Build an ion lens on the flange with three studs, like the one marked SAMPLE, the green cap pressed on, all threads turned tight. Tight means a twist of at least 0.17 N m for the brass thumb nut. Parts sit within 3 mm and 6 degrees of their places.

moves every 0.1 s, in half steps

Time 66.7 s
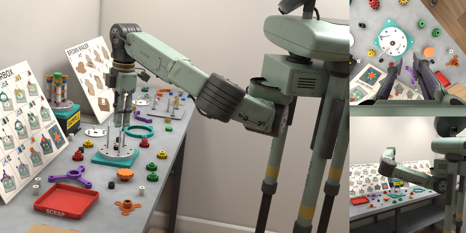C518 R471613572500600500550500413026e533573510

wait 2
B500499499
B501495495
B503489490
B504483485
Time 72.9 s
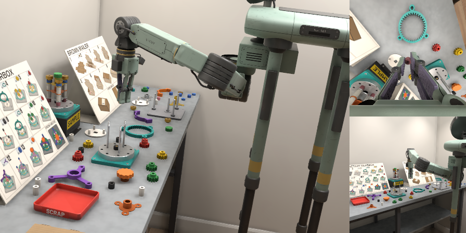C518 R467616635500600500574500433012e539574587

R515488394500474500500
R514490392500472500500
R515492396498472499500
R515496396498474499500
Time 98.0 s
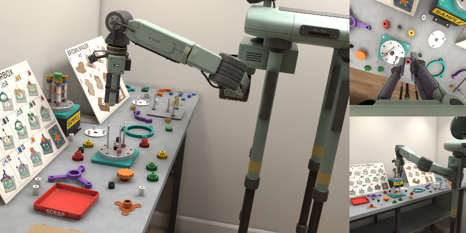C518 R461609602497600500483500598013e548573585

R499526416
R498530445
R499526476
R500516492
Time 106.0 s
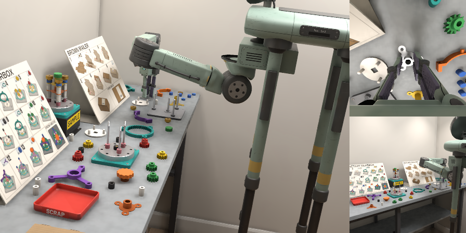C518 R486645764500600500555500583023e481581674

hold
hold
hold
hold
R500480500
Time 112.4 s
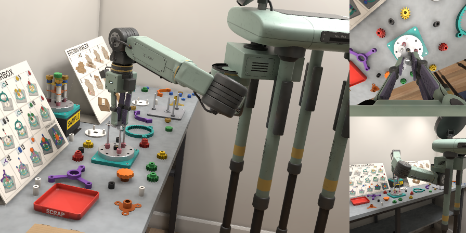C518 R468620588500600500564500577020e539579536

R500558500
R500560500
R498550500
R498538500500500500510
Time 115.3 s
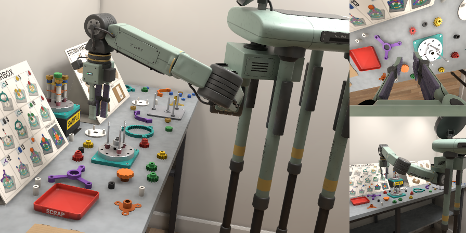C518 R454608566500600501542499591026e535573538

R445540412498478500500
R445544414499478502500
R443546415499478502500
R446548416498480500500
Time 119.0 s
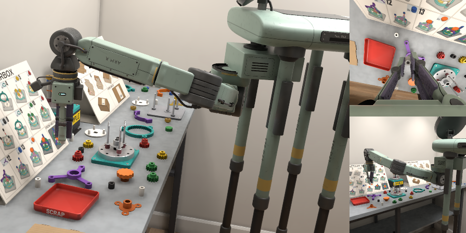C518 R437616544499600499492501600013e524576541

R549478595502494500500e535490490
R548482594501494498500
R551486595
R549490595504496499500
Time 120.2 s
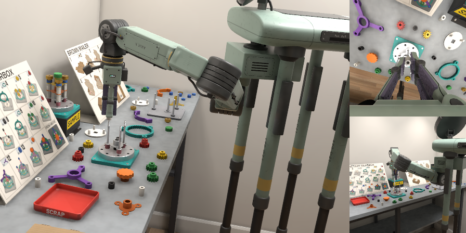C518 R461614589500600499483501599013e535568540

hold
hold
R500506500
R500514500
R500522500
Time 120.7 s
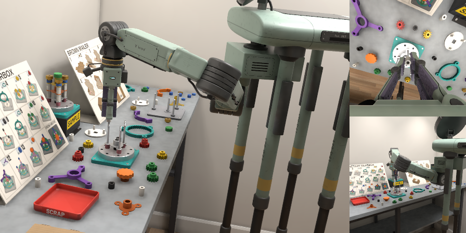C518 R461615589500600500483500599013e535569540

R500532500
R500556500
R500574500
R500568500
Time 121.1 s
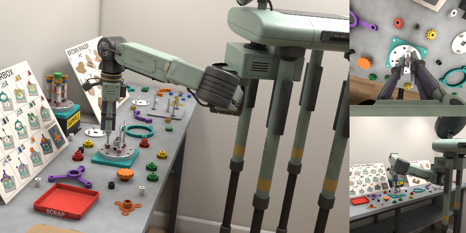C518 R461628589501600500483500599013e534574538

R500552500500500502510
R500528500500500502506
hold
R500500500
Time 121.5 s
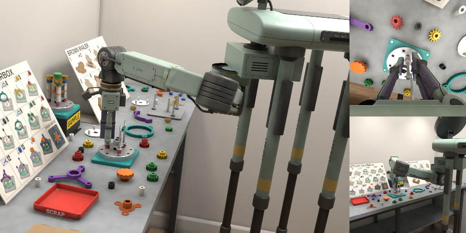C518 R461633589500600500483500599019e534577537

hold
hold
R500480500
R500456500
R500428500
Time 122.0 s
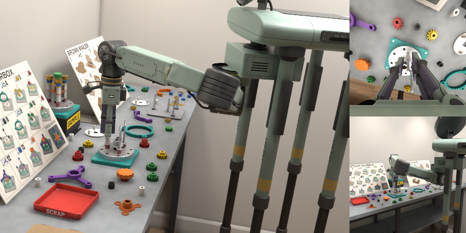C518 R461627589500600500483500599019e535575538

R500412500
R500412498500506500500
R494426493500514498506
R481454472500520498500
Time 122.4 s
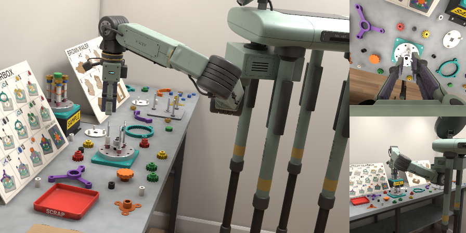C518 R460609588500600500490500599022e535568540

R465478446500522500500
R452504427500522500500
R445518414500524500500
R445530414500524500500
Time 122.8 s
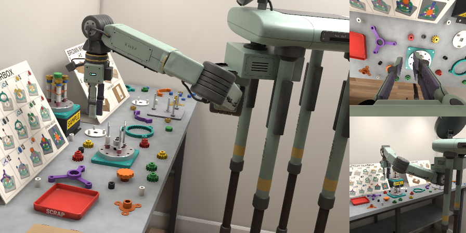C518 R450610572500600501507499600025e531572540

R443536415500524500500
R445540414498524500500
R445544414498524500500e477512505
R446546418499524502500e475508508
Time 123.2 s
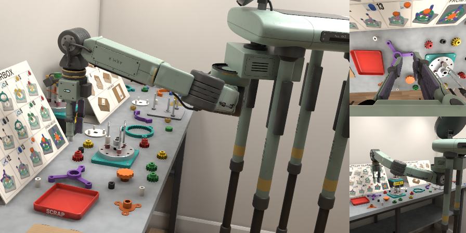C518 R438619554501600501524499597025e525577540

R446546418499524502500
R446552418499524502500
R449556419497522503500
R455556430497522503500
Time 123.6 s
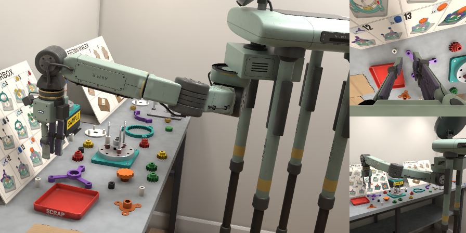C518 R428628539501600501539499592025e517583542

R462556441498522500500
R475546463498518500500
R485534481499512502500
R494518493
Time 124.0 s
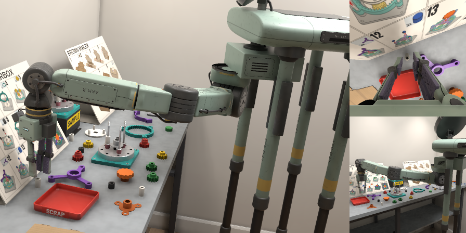C518 R422639529500600501551499586025e511588544

hold
hold
hold
R500514498
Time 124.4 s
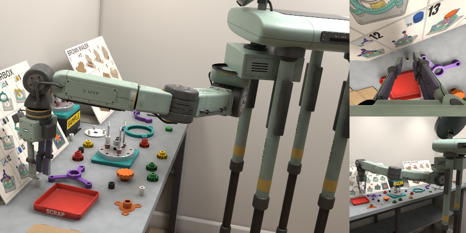C518 R422639530500600500551500586025e511589544

R500528498
R500530498
R500520500500500500484
R502510500
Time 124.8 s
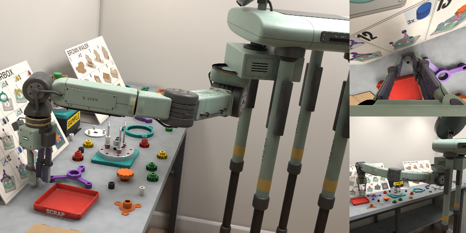C518 R422644529500600500551500586023e511591543

R502506500
hold
hold
hold
hold
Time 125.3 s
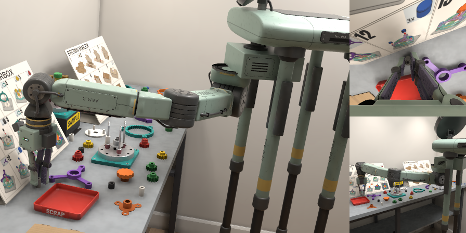C518 R423645529500600500551500586013e512592543

R500480500
R500456502500502500500
R509428510500512500500
R519412520500522500500
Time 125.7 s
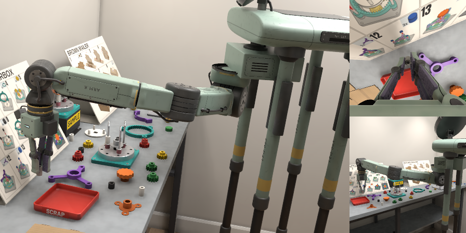C518 R423636530500600500554500584013e512587544

R535412537500532498500
R549426554500538498500
R560440566500540500500
R568454571502538500500
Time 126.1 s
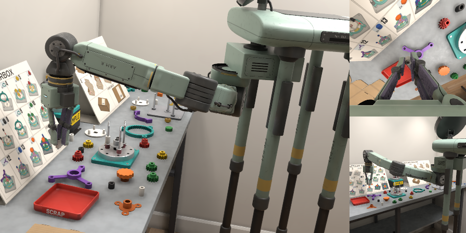C518 R433620541499600499574501567013e521579541

R571464576501540498500
R571472578501540498500
R574480581501540498500
R576484581503540497500e552484492
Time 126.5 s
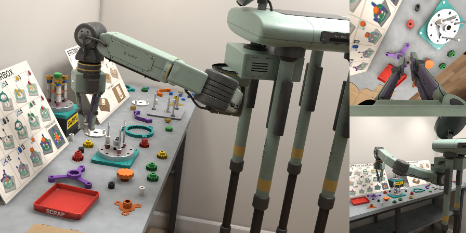C518 R448613557499600499590501543013e534576538

R576488581503540497500e552476496
R574494579501538498500e545482498
R568500575501538498500
R560506566503538497500
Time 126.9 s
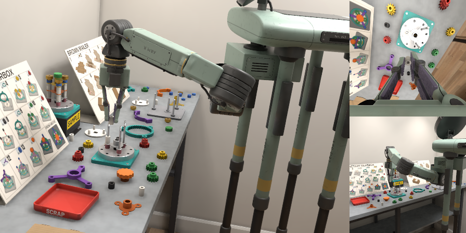C518 R464611574499600499599501515013e544572537

R544510547503528497500
R527514529502518500500
R511510514
hold
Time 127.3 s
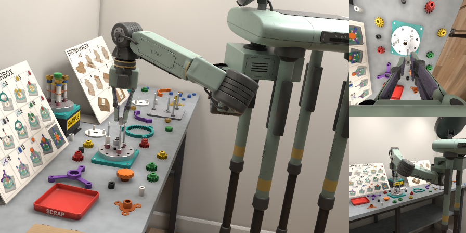C518 R471614581500600500600500500013e546575536

hold
R500508502
R500514502
R498522500
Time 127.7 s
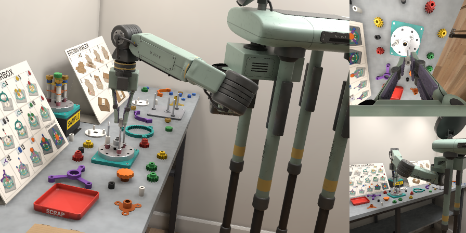C518 R471615581500600500600500500013e546576536

R498532500
R500556500
R500574500
R500570500
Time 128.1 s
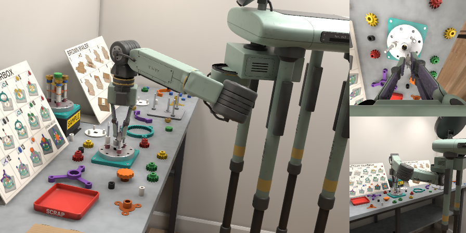C518 R471628581500600500600500500013e546581534

R500550500500500500510
R500528500500500500506
hold
hold
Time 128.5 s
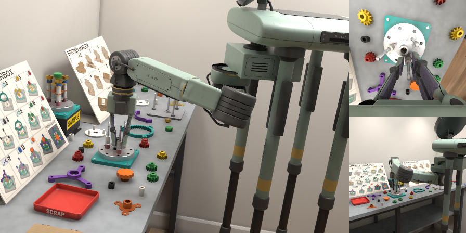C518 R471634581500600500600500500019e546584533

hold
hold
R500482500
R500458500
R500430500
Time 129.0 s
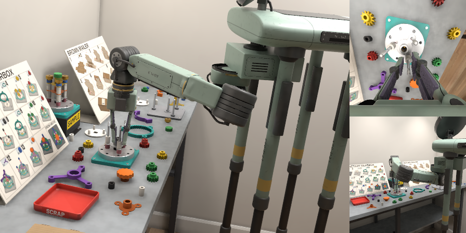C518 R471629581500600500600500500019e546583534

R500412500
R498412500
R493424506500502500506
R477450518
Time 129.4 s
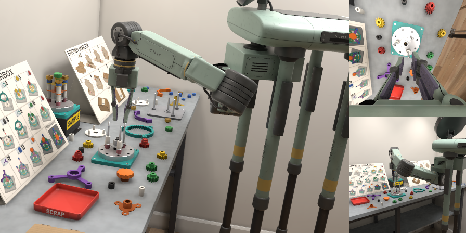C518 R470611582500600500600500500021e545574536

R458476532
R437504547
R425526558
R424540561
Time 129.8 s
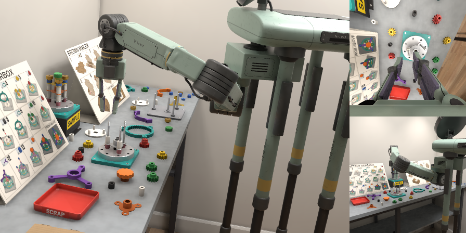C518 R458611591501600500600499499025e530570541

R424546561
R427550556
R429556555
R431560555
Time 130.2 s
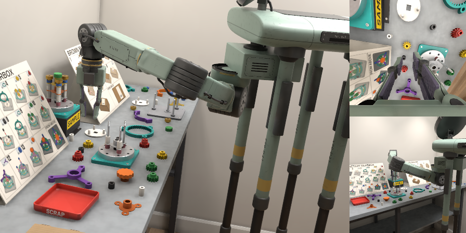C518 R444620602501600500600499499025e512573548

R434562552
R441564546
R451562538
R470548523
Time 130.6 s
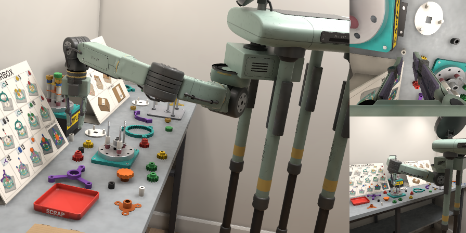C518 R431633612501600500600499499025e499579555

R486534511500502502500
R495518503
hold
hold
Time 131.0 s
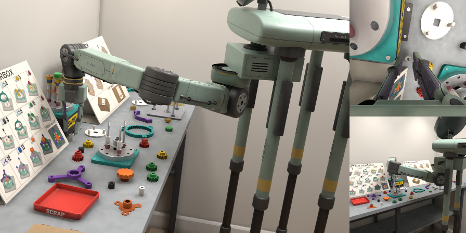C518 R428639615500600500600500498025e497581556

hold
R501514498
R501526498
R500528500
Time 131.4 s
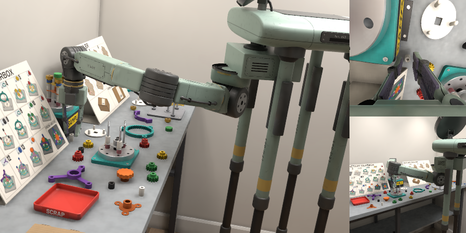C518 R428642615500600500600500498025e497582556

R500520500500500500484
R500512500
R500506500
hold
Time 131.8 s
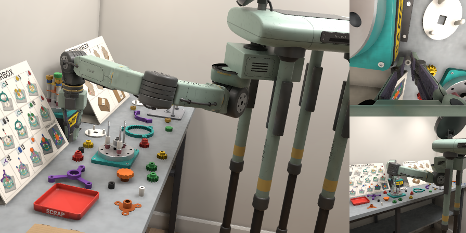C518 R428645615500600500600500498012e496584555

hold
hold
hold
R500484500
R502462500
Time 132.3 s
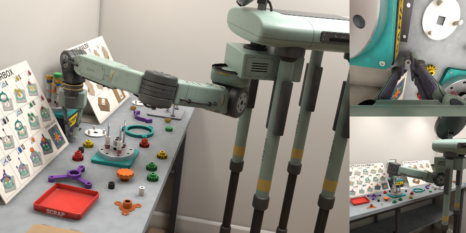C518 R428643615500600500600500498012e497583556

R511436495
R522420489500504500500
R539416483500506500500
R554420475500506500500
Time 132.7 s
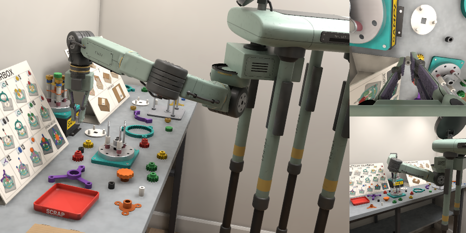C518 R433628613499600500600501496012e502576554

R565432471500508498500
R574442466500508498500
R582452463500508498500
R585462460500506498500
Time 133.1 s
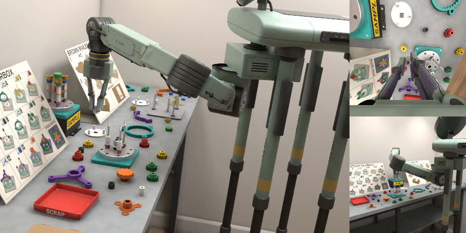C518 R451614604499600500599501490012e516570547

R587472459500506498500
R585480460500508498500
R582492463501508498500
R570506467501506496500e568512476
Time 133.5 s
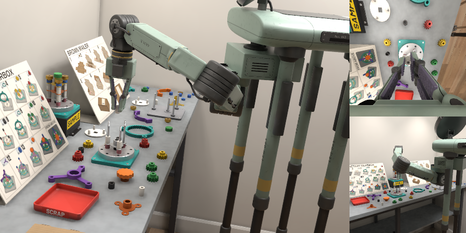C518 R468610596499600500599501485012e533571540

R546516479500504498500e545514483
R524520490500504498500e522516489
R507516496e505508497
hold
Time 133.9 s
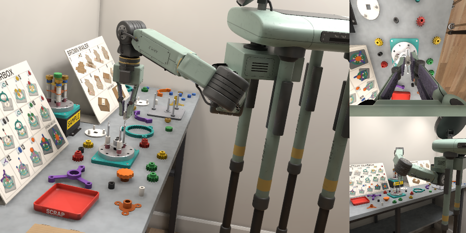C518 R473614594500600500598500483012e540574537

hold
hold
R500506500
R500514500
R500524500
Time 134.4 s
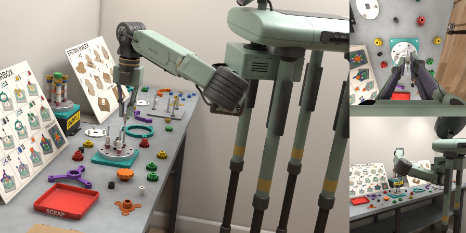C518 R473615594500600500598500483012e540574537

R500534500
R500556500
R500572500
R500568500
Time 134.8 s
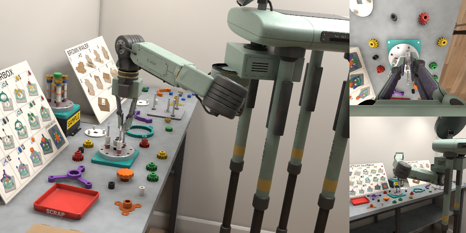C518 R473626594500600500598500483012e540580535

R500550500500500502510
R500526500500500500507
R500508500500500500500
hold
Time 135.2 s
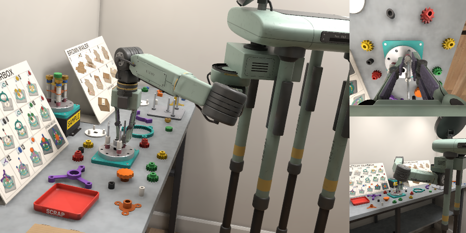C518 R473633594500600500598500483019e540583534

R500500500
hold
hold
hold
R500480500
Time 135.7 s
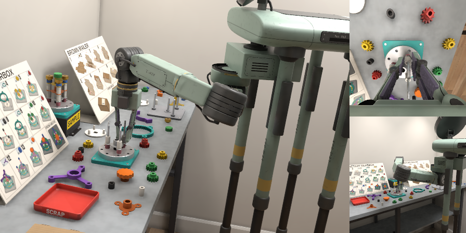C518 R473633594500600500598500483019e540583534

R500458500
R500430500
R500412500
R500414498500494500500
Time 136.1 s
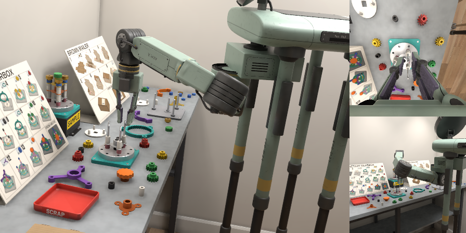C518 R473617594500600500599500483019e540577536

R500426492500490500512
R505450466500486500500
R508472439500482500500
R511496415500480498500e557504491
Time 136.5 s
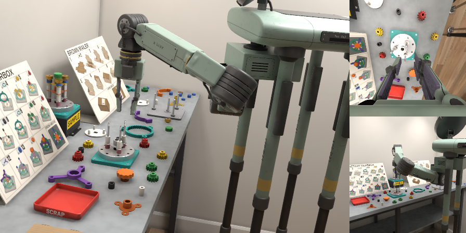C518 R474608587499600500600501493031e545573537

R512512403500482498500e573490497
R513522396500482500500e574496499
R513526396498480500500
R514530398498480500500
